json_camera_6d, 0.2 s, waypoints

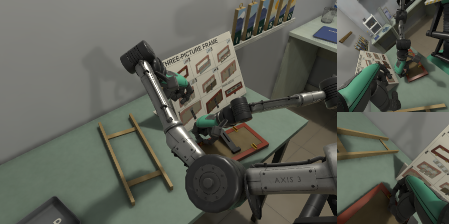R 124 107 998, -1 77 64, -76 -42 49, 0, tips 18 37 106, 20 51 107, 6 44 67, -10 41 59, -22 41 54. L 20 -11 805, -1 76 65, -77 41 -48, 22, tips 16 -21 106, 17 -72 108, 7 -43 74, -10 -40 66, -22 -39 59. Base. Camera 743, 0 -76 -64
{"right": {"position": [0.124, 0.107, 0.998], "rotation": [-0.647, 0.481, -0.592, -0.763, -0.422, 0.490], "gripper": 0.000, "thumb": [0.018, 0.037, 0.106], "index": [0.020, 0.051, 0.107], "middle": [0.006, 0.044, 0.067], "ring": [-0.010, 0.041, 0.059], "little": [-0.022, 0.041, 0.054]}, "left": {"position": [0.020, -0.011, 0.805], "rotation": [0.633, 0.505, -0.586, -0.774, 0.408, -0.485], "gripper": 0.022, "thumb": [0.016, -0.021, 0.106], "index": [0.017, -0.072, 0.108], "middle": [0.007, -0.043, 0.074], "ring": [-0.010, -0.040, 0.066], "little": [-0.022, -0.039, 0.059]}, "base": [0.000, 0.000, 0.000]}

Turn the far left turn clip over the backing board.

{"right": {"position": [0.124, 0.110, 0.999], "rotation": [-0.408, 0.579, -0.706, -0.913, -0.268, 0.307], "gripper": 0.000, "thumb": [0.020, 0.054, 0.095], "index": [0.022, 0.036, 0.096], "middle": [0.006, 0.044, 0.064], "ring": [-0.010, 0.042, 0.057], "little": [-0.022, 0.041, 0.052]}, "left": {"position": [0.020, -0.011, 0.805], "rotation": [0.632, 0.505, -0.588, -0.775, 0.406, -0.484], "gripper": 0.022, "thumb": [0.016, -0.021, 0.106], "index": [0.016, -0.072, 0.108], "middle": [0.007, -0.044, 0.073], "ring": [-0.010, -0.041, 0.066], "little": [-0.021, -0.039, 0.059]}, "base": [0.000, 0.000, 0.000]}
